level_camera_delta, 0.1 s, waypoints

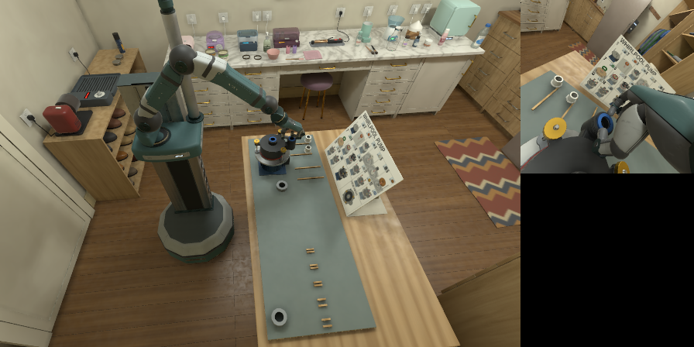R 146 849 885, 0 100 0, 100 0 -2, 17, tips 17 24 107, 17 68 108, 6 44 63. Base. Camera 1921, 0 78 63, 100 0 0

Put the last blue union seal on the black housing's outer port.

R500502500500499501497t500501499i500497499m500500500
